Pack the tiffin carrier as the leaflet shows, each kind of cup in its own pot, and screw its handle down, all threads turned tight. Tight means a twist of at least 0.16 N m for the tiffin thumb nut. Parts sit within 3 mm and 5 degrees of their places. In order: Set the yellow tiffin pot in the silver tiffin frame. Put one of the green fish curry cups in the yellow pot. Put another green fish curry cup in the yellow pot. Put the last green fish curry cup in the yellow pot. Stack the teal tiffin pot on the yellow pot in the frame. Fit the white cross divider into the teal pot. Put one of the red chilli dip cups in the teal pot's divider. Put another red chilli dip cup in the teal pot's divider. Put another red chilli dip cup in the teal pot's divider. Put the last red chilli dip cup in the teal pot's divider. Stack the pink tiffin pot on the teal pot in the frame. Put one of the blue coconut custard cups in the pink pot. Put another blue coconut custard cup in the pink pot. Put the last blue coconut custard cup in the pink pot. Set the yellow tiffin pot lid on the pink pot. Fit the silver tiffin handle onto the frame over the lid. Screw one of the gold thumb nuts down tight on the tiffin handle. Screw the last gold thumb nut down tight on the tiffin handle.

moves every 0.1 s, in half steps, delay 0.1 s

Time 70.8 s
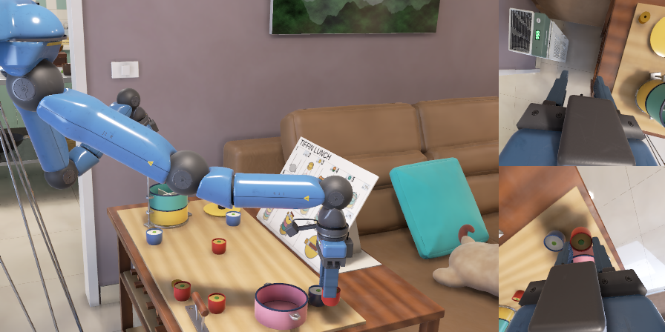C518 R549664534500600499504499400040e469597542 L424646727531590531541517411051e362642664

R500458500e500460500 L500460500e500460500
R500456500e500460500 L500458500e500460500
R500460500e500458500 L500462500e500460498
R500460500e500458500 L500460500e500460498
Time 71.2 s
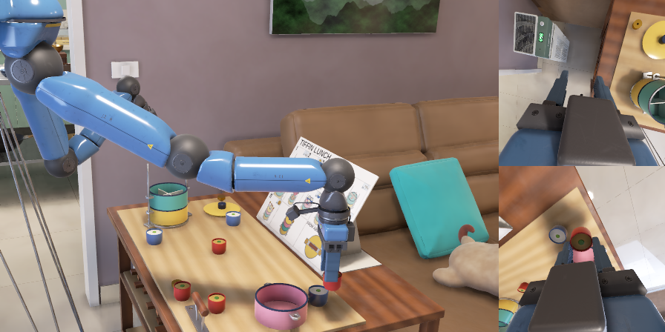C518 R549654534500600499504499400040e469588542 L424637727531590531541517411051e362633664

R500458500e500460500 L498458500e500460500
R500460500e500460500 L500460500e500460498
R498462500e500460500 L500462500e498460498
R498458498e500460500 L500460500e500458498
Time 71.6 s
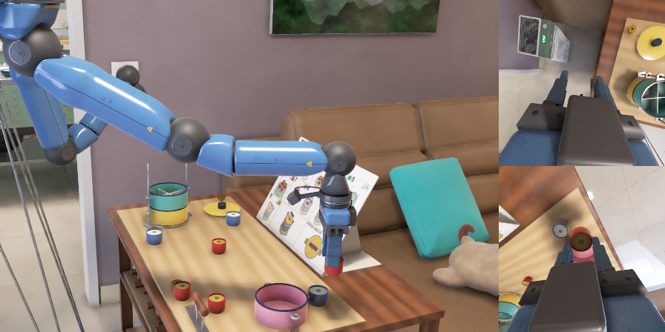C518 R549645534500600499504499400040e469579542 L424627727531590531541517411051e362624664

R500456498e500458498 L498458500e500458500
R500458500e500458500 L498458500e500460500
R500460500e500460500 L500460500e500460498
R498460500e500460500 L500460500e500460498
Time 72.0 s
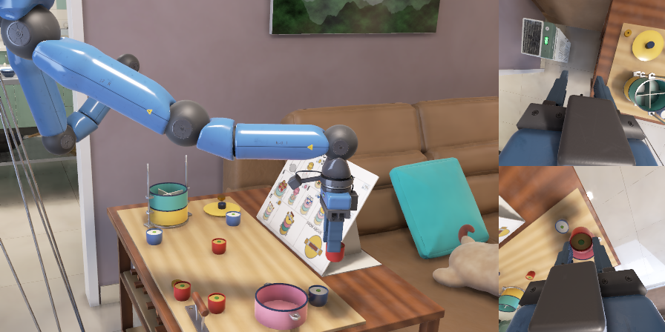C518 R549637534500600499504499400040e469570542 L424619727531590531541517411051e362615664

R500464500e500458500 L500464500e498460496
R500474500e502458500 L500474500e494464494
R500484500e500474500 L500484500e496478494
hold
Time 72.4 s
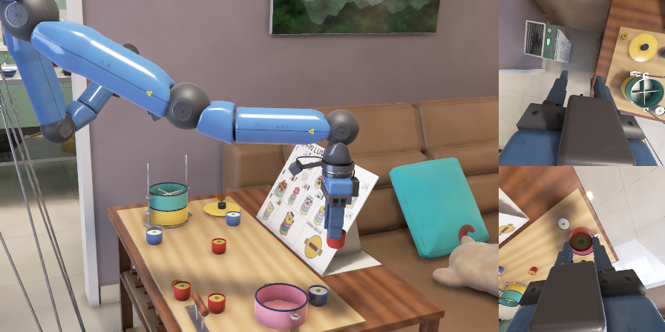C518 R549630534500600499504499400040e469562542 L424613727531590531541517411051e361607663

L498500498
hold
L500498500
hold
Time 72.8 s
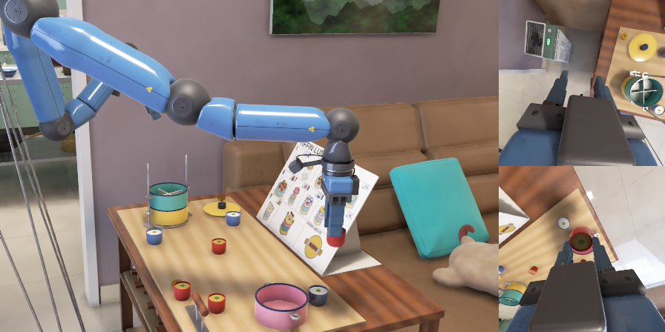C518 R549630534500600499504499400040e469562542 L424613727531590531541517411051e361608663

R494498506500498500500
R486500516500494500500
R473504533500490500500
R457506555500486500500
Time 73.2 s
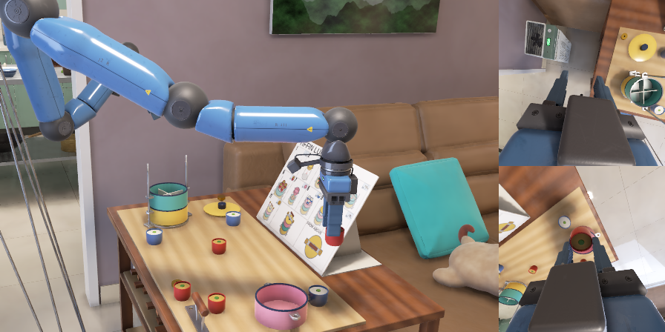C518 R547630537500600499507499400040e466569544 L424612727531590531541517411051e361608663

R445508571500482500500
R438508579500478500500
R436508583500478502500
R436510583500478502500
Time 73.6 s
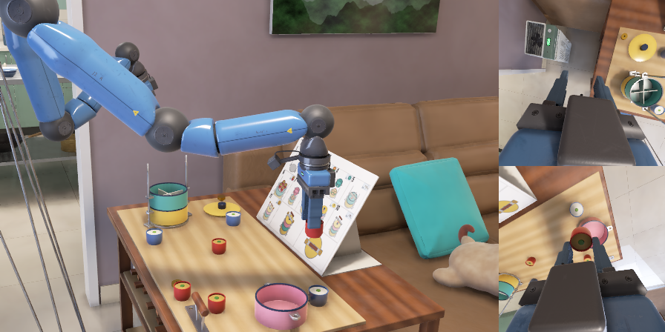C518 R535632552501600499521499402040e453584552 L424612727531590531541517411051e361608663

R438510581502478502500
R438510581502478502500
R438510581500478500500
R436510581500478500500
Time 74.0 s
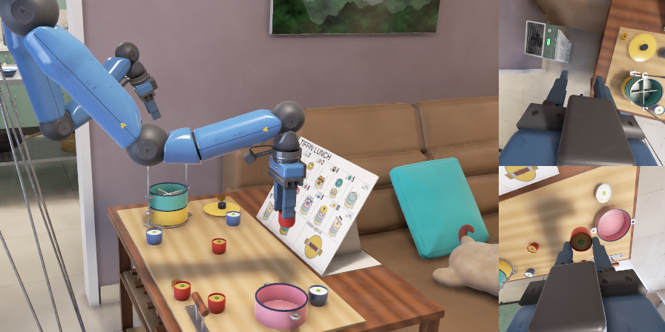C518 R519634573501600499539499408040e442593559 L424612727531590531541517411051e361608663

R436510583500478502500
R436510583500478502500
R438510581502478500500
R438510581502478500500
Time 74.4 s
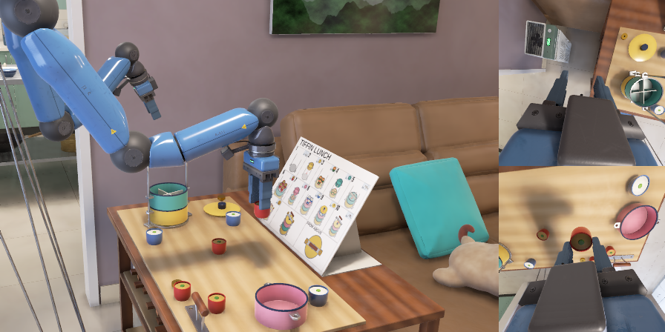C518 R505637591501600500554499416040e432598564 L424612727531590531541517411051e361608663

R436510581500478502500
R436510581500478502500
R438508583502478500500
R438508583502478500500
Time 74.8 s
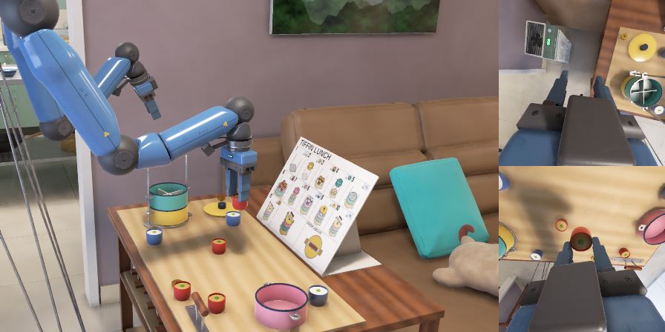C518 R493639607500600499566500425040e425600570 L424612727531590531541517411051e361608663

R436508581500478500500
R436510581500478500500
R438510581502478502500
R438510581502478502500
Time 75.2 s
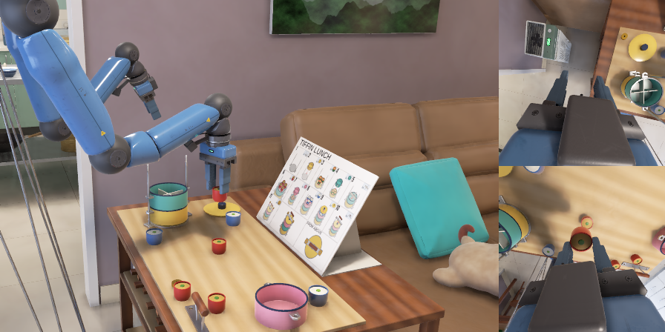C518 R479641625501600499578499437040e419601575 L424612727531590531541517411051e361608663

R438508581500476500500
R436508581500476500500
R436508583502478500500
R438510581502480500500
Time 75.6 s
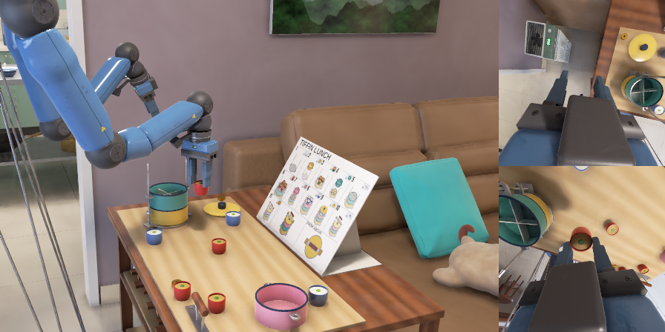C518 R463643645500600500588499453040e416599583 L424612727531590531541517411051e361608663

R438510581500478500500
R438508581502478500500
R438508579502478502500
R442508575500480502500
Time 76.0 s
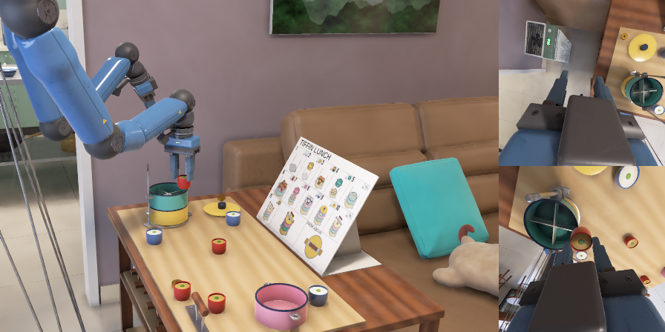C518 R451646661500600500594500467040e413595593 L424612727531590531541517411051e361608663

R451506565500482500500
R467504545502488500500
R481500524502494500500
hold
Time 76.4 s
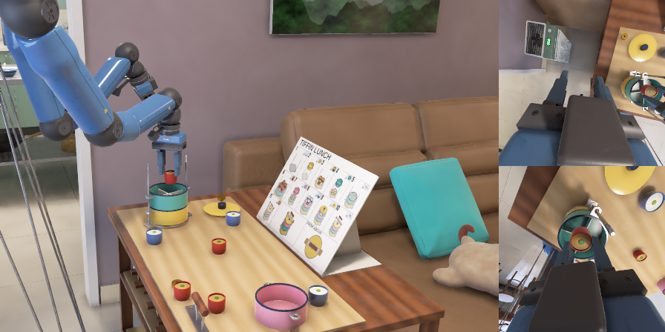C518 R442647673500600500597500478040e411591600 L424613727531590531541517411051e361608663

R498498502
R500500500
hold
hold
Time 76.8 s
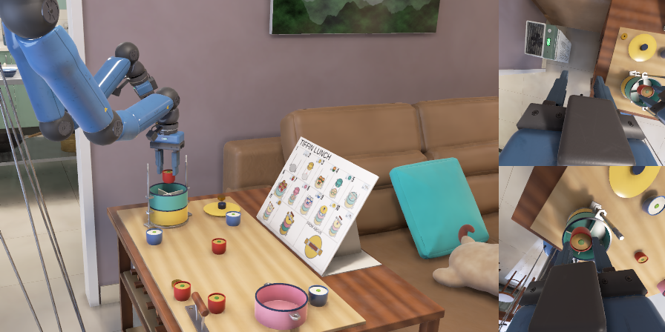C518 R441647674500600500598500478040e411591600 L424612727531590531541517411051e361608663

hold
R500506500
R502514500
R504524502
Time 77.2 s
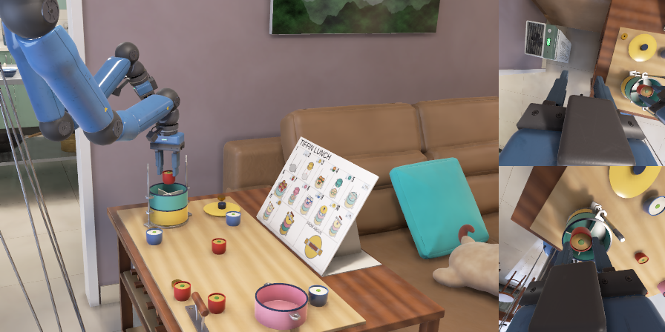C518 R442649674500600500598500478040e411591600 L424612727531590531541517411051e361608663

R502534502
R500540500
R500540500
R500532500
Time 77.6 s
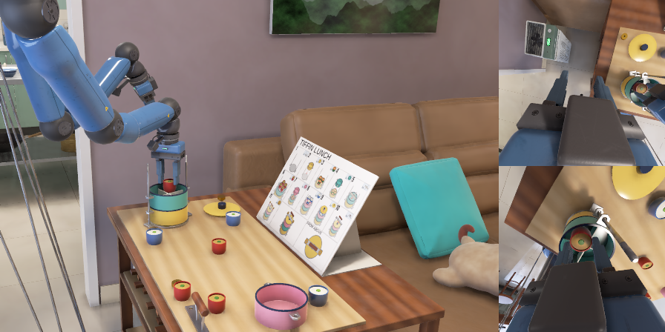C518 R442658674500600500598500478040e411590601 L424612727531590531541517411051e361608663

R500524498
R500514500
R500508500500500500510
R500502500500500500504
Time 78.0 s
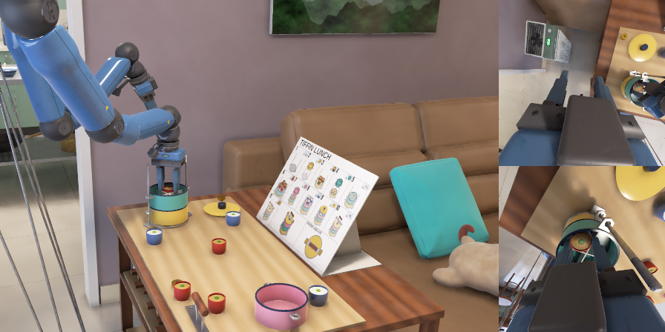C518 R442661674500600500598500478040e412590601 L424612727531590531541517411051e361607663

hold
hold
hold
hold
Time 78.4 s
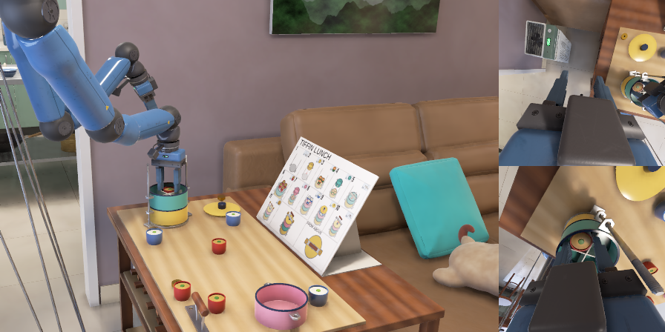C518 R442661674500600500598500478044e412590601 L424612727531590531541517411051e361607663

hold
R500490500
R500478500
R500460500
R502448494
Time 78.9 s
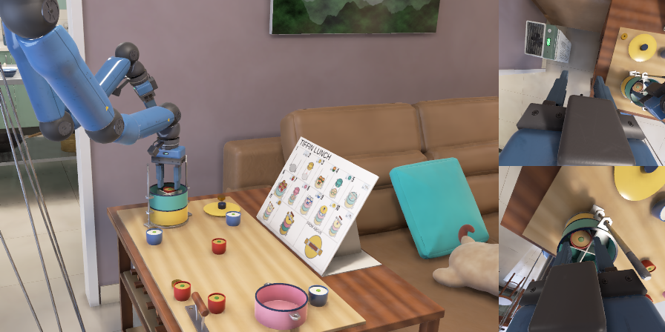C518 R442656674500600500598500478044e411591601 L424612727531590531541517411051e361608663

R512454482
R523468468
R541490447
R553510431500500500510
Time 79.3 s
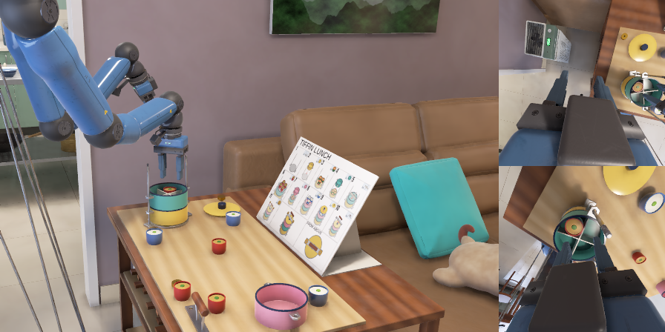C518 R447649667500600500598500478044e412594595 L424612727531590531541517410051e361607663

R558518423
R560520421
R560522421
R560522421
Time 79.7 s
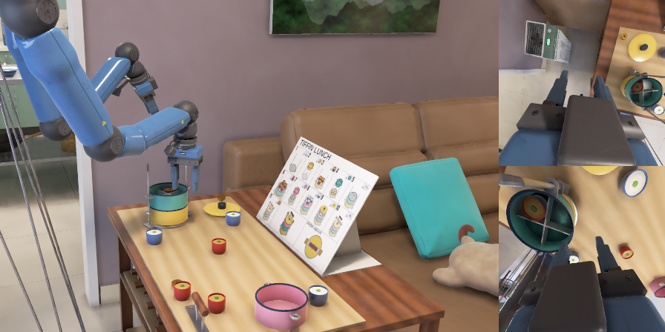C518 R462654648500600500598500478054e415599584 L424612727531590531541517410051e361608663

R558520423
R558520423
R560524421
R558528421
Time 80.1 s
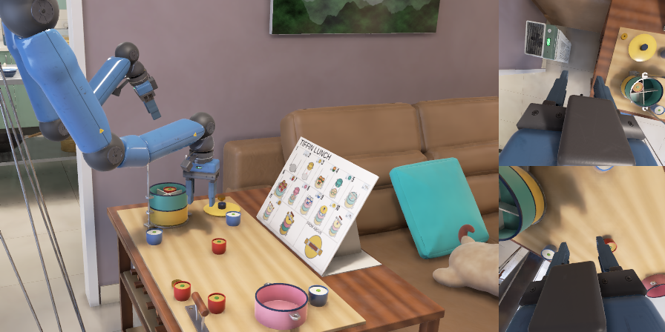C518 R474659633500600501598500478054e417601576 L424612727531590531541517411051e361607663

R555530429
R549530437
R535522453
R521514472
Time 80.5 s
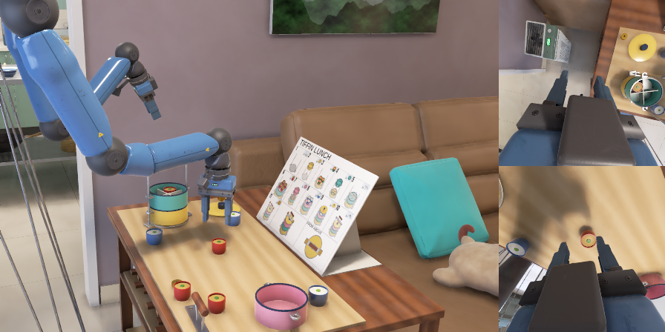C518 R484665619500600500598500478054e420602571 L424612727531590531541517411051e361608663

R510506486
hold
R500500500
R500500500
hold
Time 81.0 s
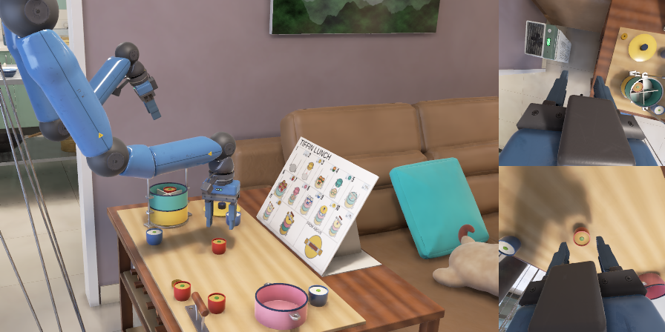C518 R485666617500600500598500478054e420602571 L424612727531590531541517411051e361608663

hold
R500506500
R498516500
R498528502
R498536502
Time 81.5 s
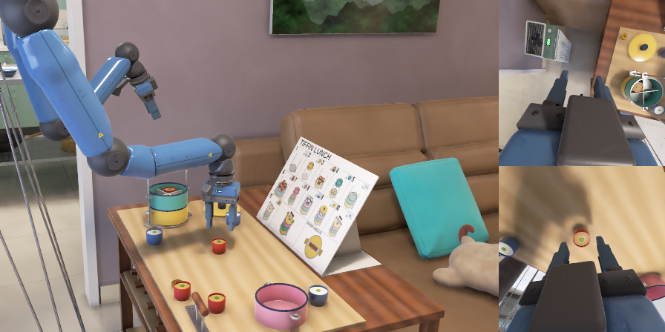C518 R485669617500600500598500478054e421602571 L424612727531590531541517411051e361608663

R498536500
R498532500
R500522500
R500510500
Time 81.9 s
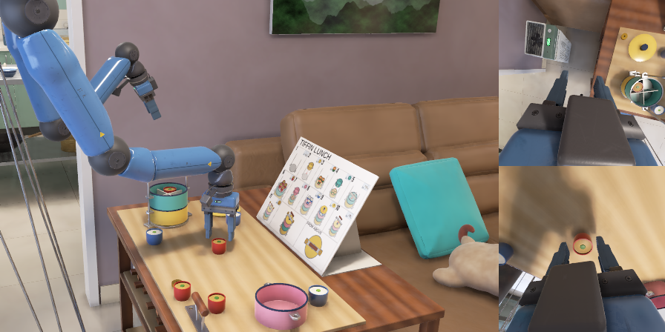C518 R485676618500600500598500478054e421601572 L424612727531590531541517411051e361608663

R500504500
hold
hold
R500498500500500500478
hold
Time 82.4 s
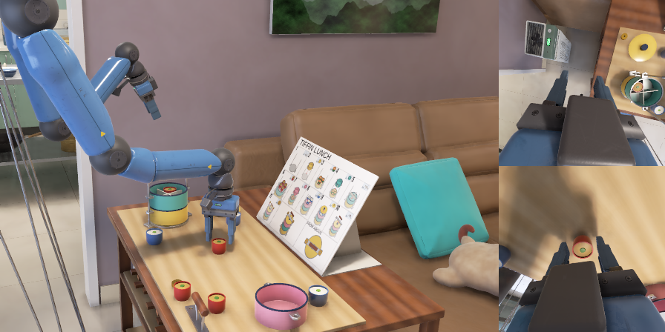C518 R485677618500600500598500478054e422601572 L424612727531590531541517411051e361608663

hold
hold
hold
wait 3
R498486498
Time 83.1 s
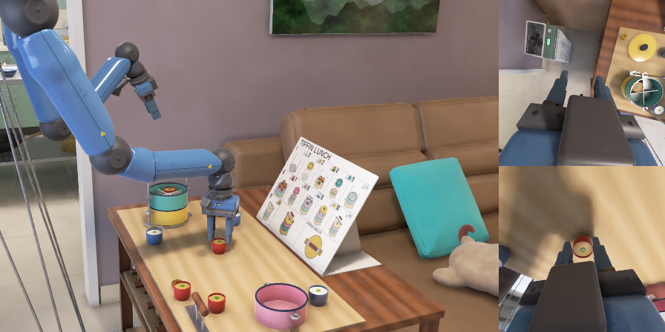C518 R485677618500600500598500478040e422601572 L424612727531590531541517411051e361608663

R498470500
R492452508
R480438520
R463438539
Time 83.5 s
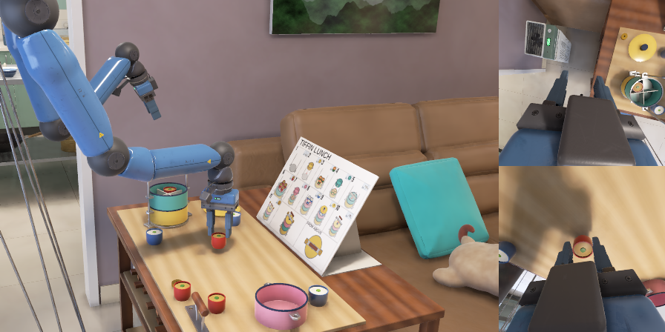C518 R484669619500600500598500478040e419602571 L424612727531590531541517411051e361607663

R445446555
R433452565
R429456571
R430458573
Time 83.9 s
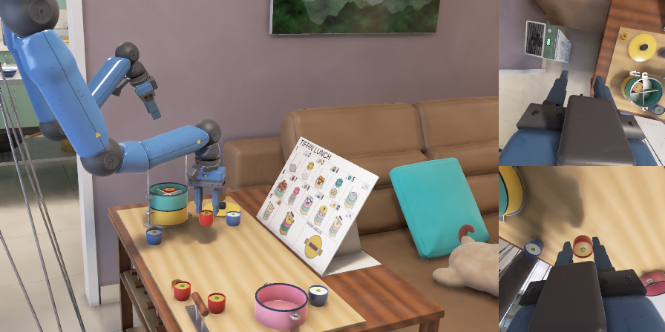C518 R469656633501600500598499478040e414603575 L424612727531590531541517411051e361608663

R430458573
R430462573
R430470573
R430482573
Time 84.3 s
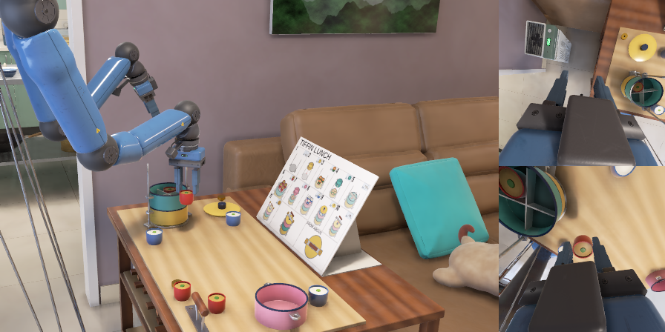C518 R454648649501600500598499478040e411601583 L424612727531590531541517411051e361607663

R433492571
R451496555
R471498533
R486500514
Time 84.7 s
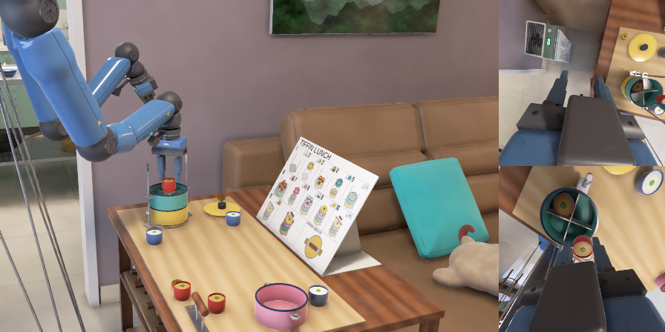C518 R443647661500600500598500478040e409598590 L424612727531590531541517411051e361608663

R494500504
hold
hold
hold
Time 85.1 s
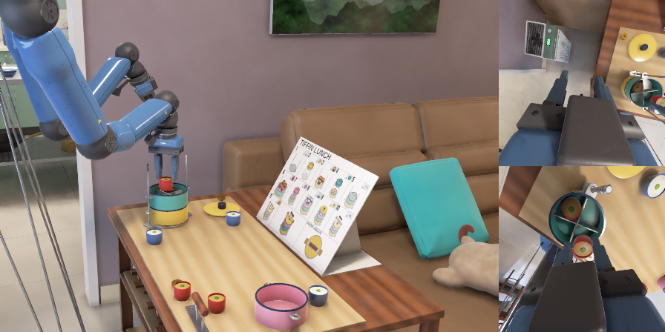C518 R442647662500600500598500478040e409598590 L424612727531590531541517411051e361608663

R500506500
R500514500
R500526500
R500536500
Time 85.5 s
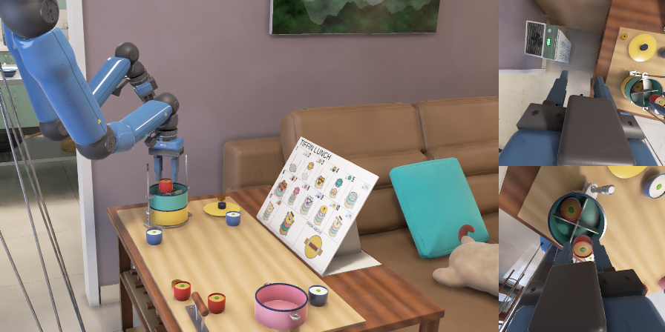C518 R442650662500600500598500478040e409598590 L424612727531590531541517411051e361607663

R500540500
R500538500
R500532500
R500524500
